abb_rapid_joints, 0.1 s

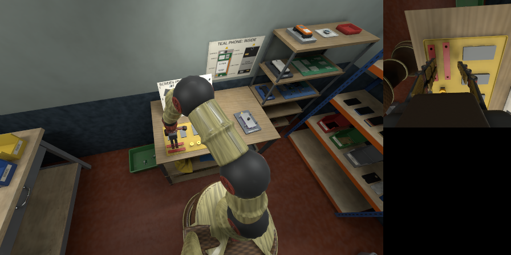R joints -28 27 34 93 2 26 -70, 508 257 60, -1 1 -100, 99 11 -1, 60. Torso joints 288. Base. Camera 47 188 966, 53 -6 -84, -11 -99 0
MoveAbsJ [-27.8,26.7,34.1,92.9,1.7,26.2,-69.8], vmax, fine, tool0;
g_MoveTo 59.7;
Set_torso [288.5];
Set_base [0.0,0.0,0.0];

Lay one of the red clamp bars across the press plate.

MoveAbsJ [-27.8,27.1,34.2,92.6,1.3,26.0,-69.5], vmax, fine, tool0;
g_MoveTo 29.2;
Set_base [0.2,-0.1,0.0];
